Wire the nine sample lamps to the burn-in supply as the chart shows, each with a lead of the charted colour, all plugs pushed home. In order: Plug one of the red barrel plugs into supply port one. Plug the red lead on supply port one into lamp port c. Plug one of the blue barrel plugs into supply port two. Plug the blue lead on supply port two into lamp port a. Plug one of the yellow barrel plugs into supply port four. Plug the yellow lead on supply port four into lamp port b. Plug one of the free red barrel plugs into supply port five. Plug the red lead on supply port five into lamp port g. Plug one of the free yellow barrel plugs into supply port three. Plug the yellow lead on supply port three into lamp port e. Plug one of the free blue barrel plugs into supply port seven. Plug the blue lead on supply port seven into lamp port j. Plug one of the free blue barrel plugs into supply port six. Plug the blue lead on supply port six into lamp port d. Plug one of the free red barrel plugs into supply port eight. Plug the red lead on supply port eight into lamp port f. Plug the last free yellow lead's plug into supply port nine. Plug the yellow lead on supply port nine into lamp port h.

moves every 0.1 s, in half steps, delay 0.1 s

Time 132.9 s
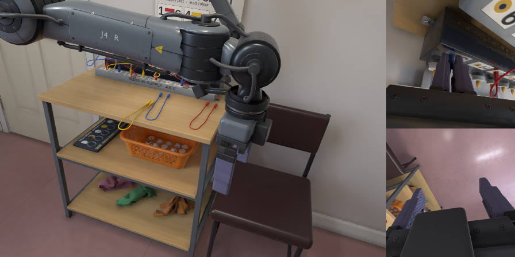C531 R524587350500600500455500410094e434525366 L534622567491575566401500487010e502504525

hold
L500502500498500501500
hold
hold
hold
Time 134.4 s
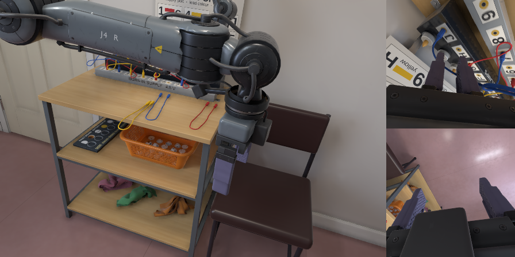C531 R523587349500600500455500410094e435525366 L524604557505582557416534458023e496483547

L445480469485452446500
L442486469486452447500
L441488470488450449500
L442492469487450451500
L442496469487450451500
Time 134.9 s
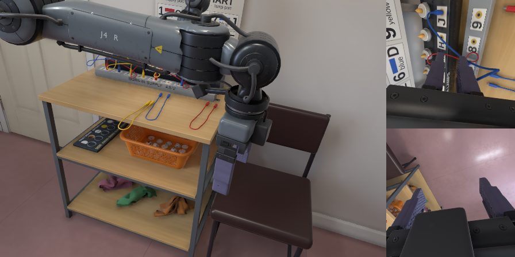C531 R523587349500600500455500410094e435525366 L508599548523582552469557424023e491472555

L441498470489448450500
L439502471490446452500
L441506470491446453500
L442508469493446455500
L444514471495444455500
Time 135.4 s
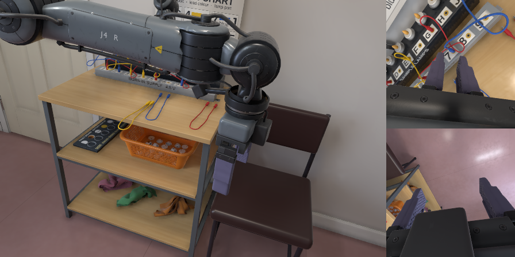C531 R523587349500600500455500410094e434525366 L491599540531575558536547419023e485479555

L445520472498442456522
L448526472501444456500
L450536476504444456500
L455552479507444457500
L460566481511446459500
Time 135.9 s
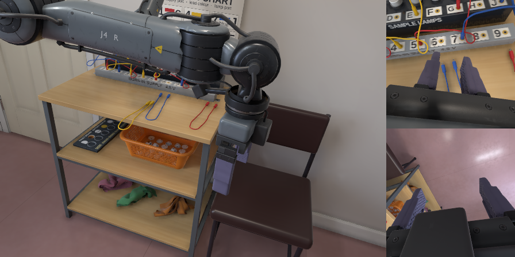C531 R524587349500600500455500410094e434525366 L477605534527565572583522449036e480499545

L470576485511458469500
L484576492508472481500
L493556498505486491500
L499534498
L501516502500500500500
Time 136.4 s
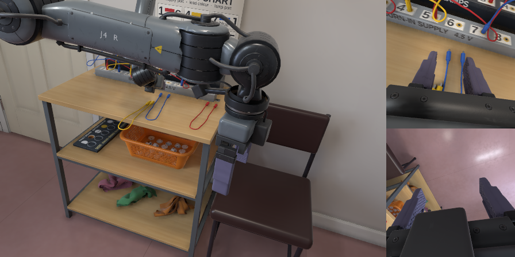C531 R523587349500600500455500410094e434525366 L470624531515553584598500482045e462519528

hold
hold
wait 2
L500500500
L501502502500500500478
L504506515497500500500
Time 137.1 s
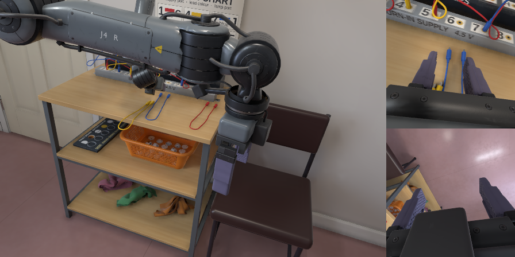C531 R523587349500600500455500410094e434525366 L470626531515553584598500482045e461520526

L505512529496500501500
L508526542493500501500
L507540545488500501500
L506544536
L503540523496500501500
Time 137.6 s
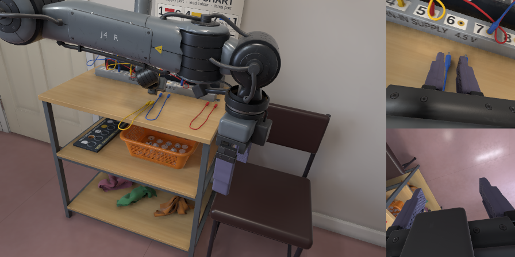C531 R523587349500600500455500410094e434525366 L472632540514557581598500483023e457519528

L502530509
L501518504
L501508502
hold
hold
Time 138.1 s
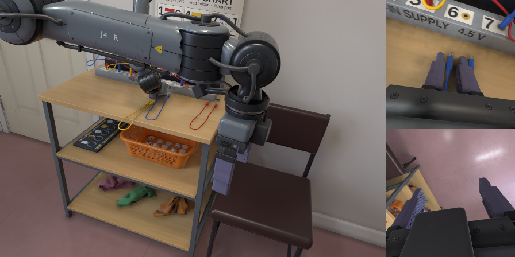C531 R524587349500600500455500410094e434525366 L472639543514559580599500483023e454522523

L499500498500500500476
hold
hold
hold
hold
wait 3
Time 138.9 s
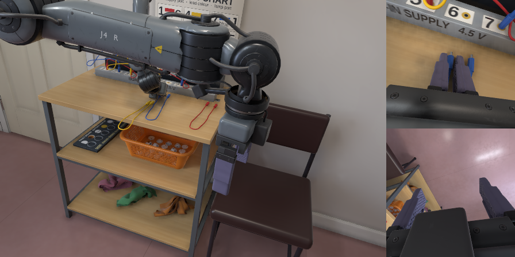C531 R523587349500600500455500410094e434525366 L472639543514559580598500483011e454522523

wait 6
L501500502
hold
hold
hold
L498488501500502503500
L500476503499508508500
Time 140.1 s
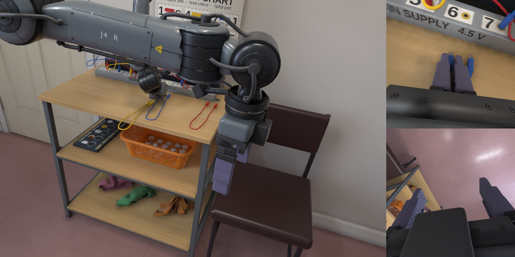C531 R523587349500600500455500410094e434525366 L472639543514559580599500483010e454522523

L501462507496522524500
L502454509493534536500
L503456513492540545500
L503466513491542550500
L501472512490542551500
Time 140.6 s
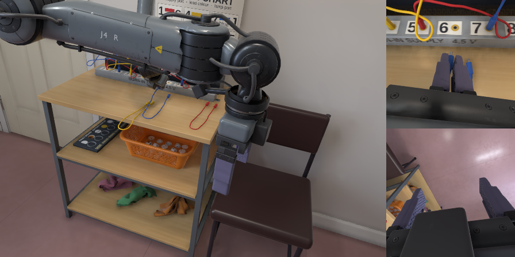C531 R524587349500600500455500410094e435525366 L473629545516566573588524460010e459510539

L504474512487540551500
L506476513485540552500
L507478515485540552500
L507480515485540552500
L508482517484538551500
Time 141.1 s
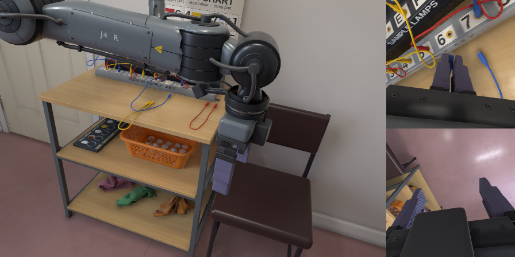C531 R523587349500600500455500410094e434525366 L474622548506579561545552427010e461496552

L508486517482538552500
L508488517482538552500
L509490518481538550500
L510492520478538550500
L510496520478538550500
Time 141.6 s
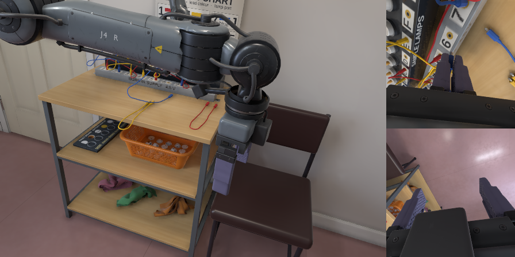C531 R523587349500600500455500410094e434525366 L476618553485586549487548413010e469490554

L512500521477538549500
L510504520476538547500
L512508521476538544500
L510520520480530533500
L506528518486520521500
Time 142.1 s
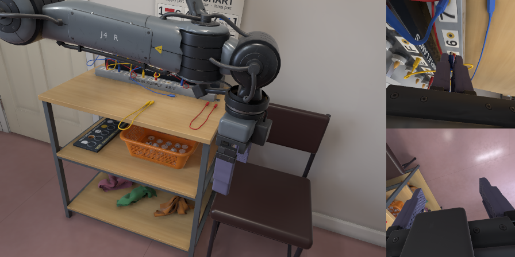C531 R524587349500600500455500410094e434525366 L479618559461583541441512420010e478494549

L503526510493512511500
L504522505
L501512502
L500504500500500500500
hold
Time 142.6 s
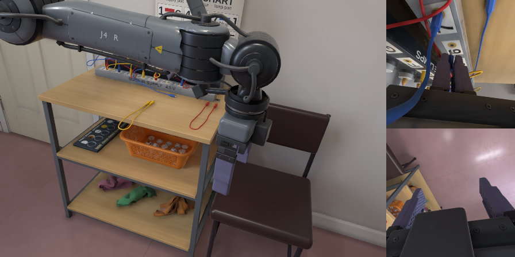C531 R523587349500600500455500410094e434525366 L480624561457581539433500426010e480500544

hold
hold
L500508500500500503500
L501514502498500504500
L502514499
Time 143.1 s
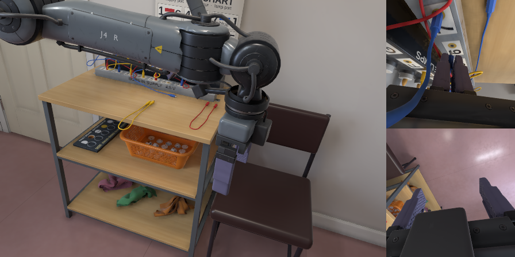C531 R523587349500600500455500410094e434525366 L480625562456581539433499426010e480501543

L500510500
L500510500
L502514499
L502516496499498498500
L503516495
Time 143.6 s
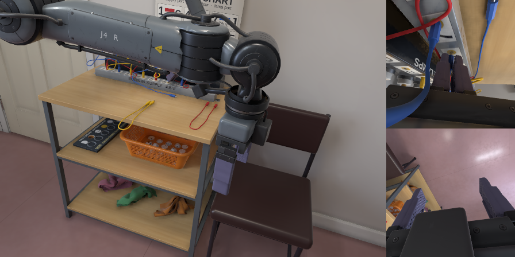C531 R524587349500600500455500410094e434525366 L480628562455580539433498426010e481505539

L502518493498500497500
L502520493
hold
hold
hold
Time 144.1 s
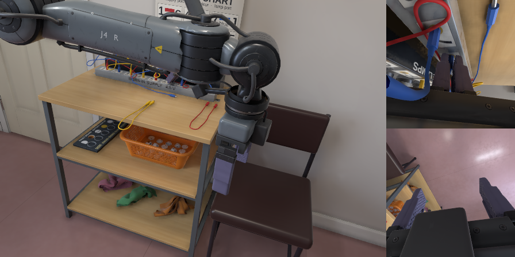C531 R523587350500600500455500410094e434525366 L480630561454580539433498426010e481506537

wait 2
L500506497498500497500
L500502500499500498513
hold
L500502500500500500500
hold
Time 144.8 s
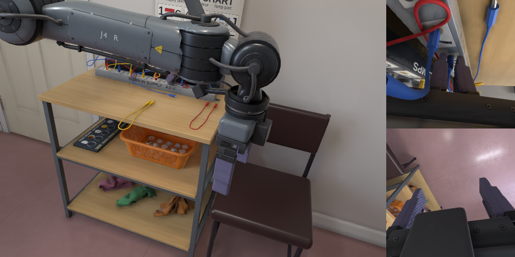C531 R524587349500600500455500410094e434525366 L481630561455580538433498426022e481506538

L502498499
L508486494
L513474487498498497500
L512468483490496487500
L509464483481494476500
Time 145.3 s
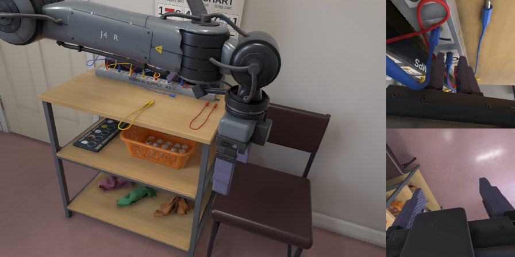C531 R524587349500600500455500410094e434525366 L483626559456582537434498425023e481504540

L504470482474490467500e467410574
L501478482469488461500
L496486482467486458500
L496490482464484454500
L492496483463482450500
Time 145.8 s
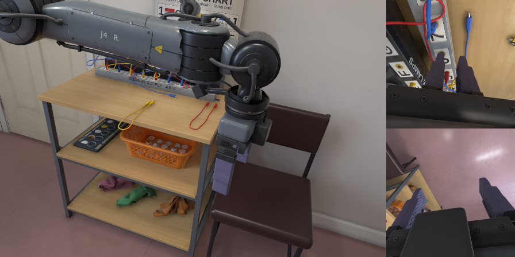C531 R524587349500600500455500410094e435525366 L483620554485598509441499419023e475481558

L488500484464480447523
L484502487467476445500
L481506489470474442500
L479512489476474440500
L474516487480474442500
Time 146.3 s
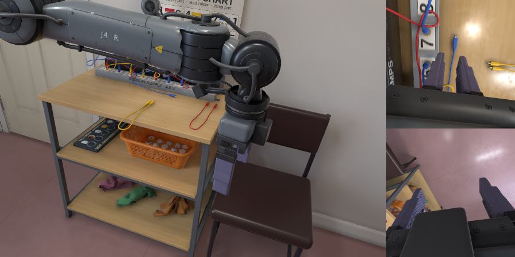C531 R524587349500600500455500410094e435525366 L480620551530594481457496410023e455479561

L477520487489478450500
L481524489495484461500
L488522491497490474500
L491516495500494487500
L497508500
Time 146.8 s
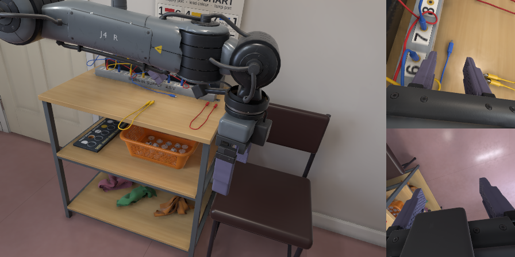C531 R523587349500600500455500410094e434525366 L474626547567572480472499404046e429500544

hold
hold
hold
L498494501500504500500
L500488503500508500500
L501494504500510500500
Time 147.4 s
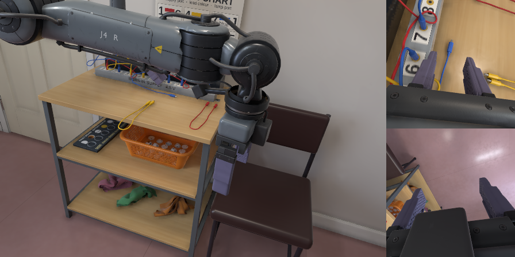C531 R523587349500600500455500410094e434525366 L474626547568570480472500404046e429502542

L501504504500512500500
L501510502500510500500
L500510503
L500506500
L499502498
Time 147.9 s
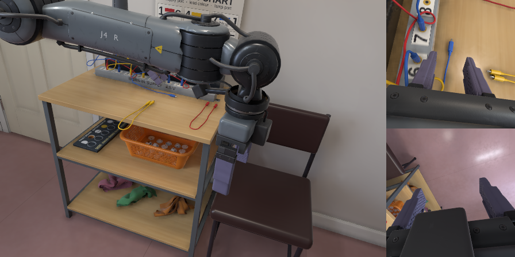C531 R524587349500600500455500410094e434525366 L474627548566570475464500407046e431503542

hold
hold
L500496500
L500492500498498501500
L500492500
L500498500500498500500
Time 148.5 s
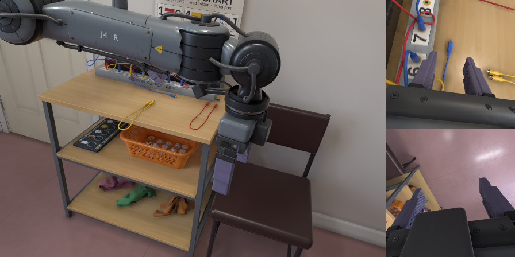C531 R523587349500600500455500410094e434525366 L474626548566571475465500406046e431502543

L502504499
L499508498500498500500
L500506500
hold
hold
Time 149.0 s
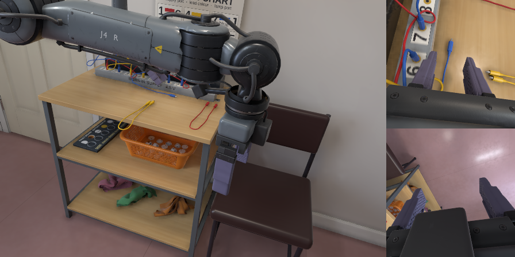C531 R523587349500600500455500410094e434525366 L474627548566571476466500406046e430503542

hold
L513506494500498500477
L530514489500494500500
L543528484500490500500
L546540484500488500500
L536544487500492500500
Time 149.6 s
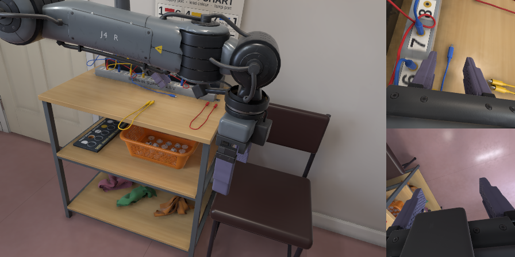C531 R524587349500600500455500410094e434525366 L479630546568571479470500405046e433506540

L525540493
L513530497
L507518499
hold
L500502500
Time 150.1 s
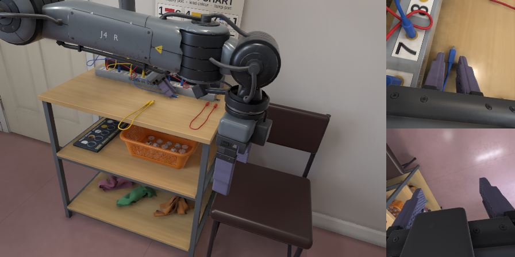C531 R524587349500600500455500410094e434525366 L485640544568570481474500404023e438517529

hold
L500502500500500500477
hold
hold
hold
